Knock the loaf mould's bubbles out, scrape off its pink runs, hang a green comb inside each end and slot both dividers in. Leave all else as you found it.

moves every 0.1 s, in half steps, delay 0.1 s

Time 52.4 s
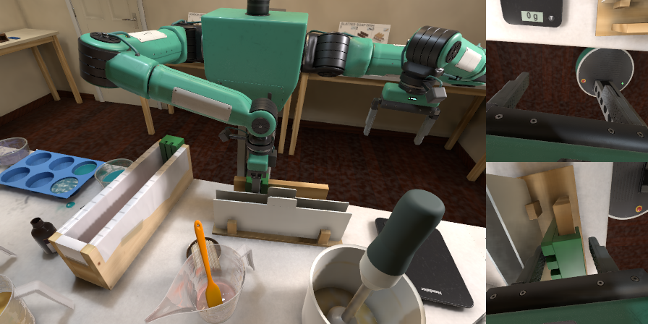C539 R513624379500600500510500600058e423545394 L597588387500600500405500531110e668557441

R498498502500500500460
R498498502500500500490
R498486502500500500490
R498464502500500500490
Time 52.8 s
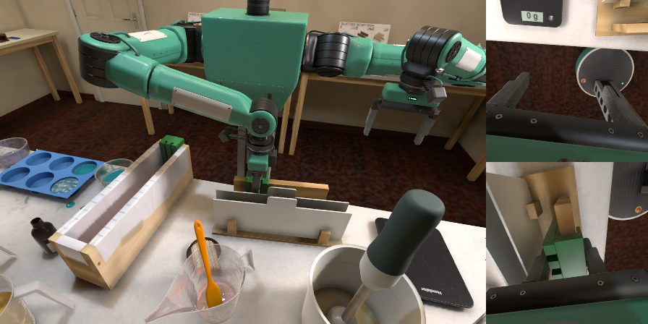C539 R513624379500600500509500600045e423545394 L597588387500600500405500531110e668557441

R498442502
R499428504
R499410504
R498384502
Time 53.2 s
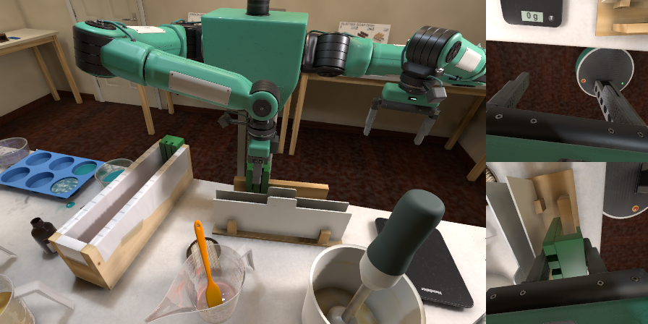C539 R513611379500600500509500600045e422540396 L596588387500600500405500531110e668557441

R489376496500510500500
R471384487500528502500e480436526
R447414475502552502500
R424454463503574504500
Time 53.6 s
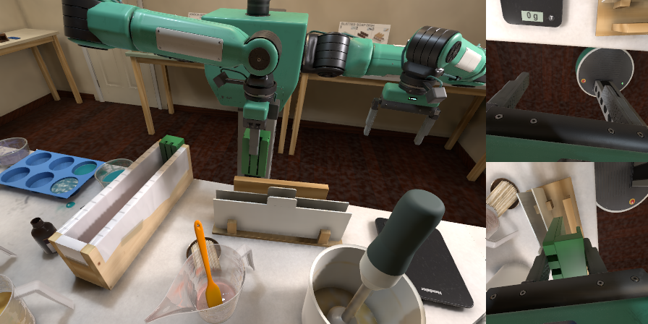C539 R509587377499600500524500597045e419527400 L597588388500600500405500531110e668557441

R412484455505584503500
R408496454505588503500
R410498453503590504500
R411498455503590504500e462490523
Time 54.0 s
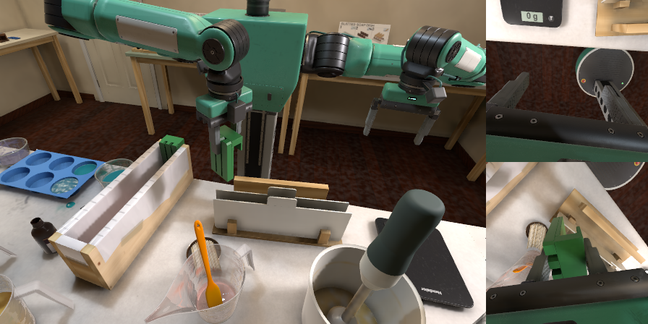C539 R490583366499600505577498564045e408523406 L596588387500600500405500531110e668558441

R411496455503588504500e464488525
R411494455503588504500
R411496455503590504500
R411498455504590501500
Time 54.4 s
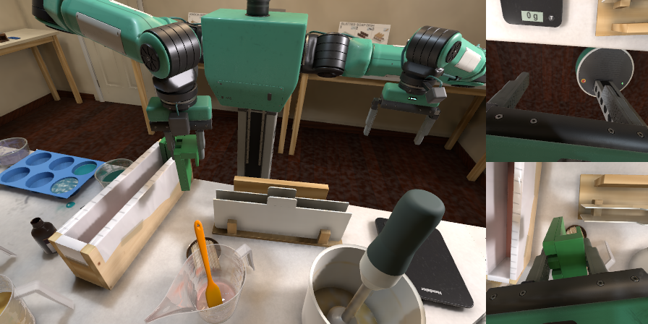C539 R471583356501600508600499501045e399521411 L597588388500600500405500531110e668558441

R412498453504588499500
R412496453502588498500
R412496453502588498500e479500516
R412496453502590498500
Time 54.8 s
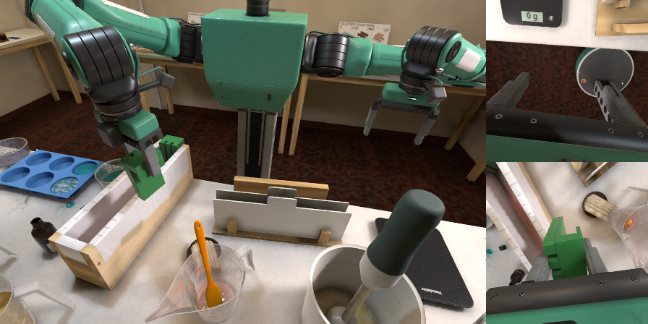C539 R450583344509599507573498432045e391522417 L596588387500600500405500531110e668558441

R414494453501590496500
R414496453501588496500
R412496451502588498500
R412496451502588498500
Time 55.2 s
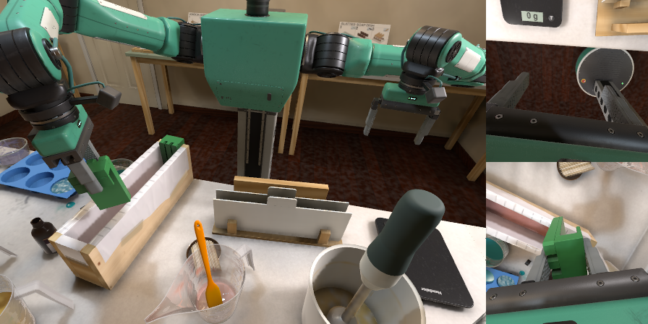C539 R431582332515599501514499401045e388523419 L596588387500600500405500531110e668558442

R426502461501576496500
R446512473502554498500
R467520484500532500500
R485528495500514500500
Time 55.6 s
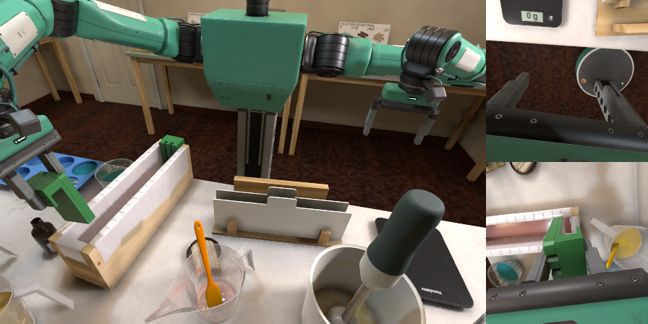C539 R419584325516599495472500404045e387525419 L596588387500600500405500531110e668558442

R494524501500504500500e503506495
hold
hold
hold
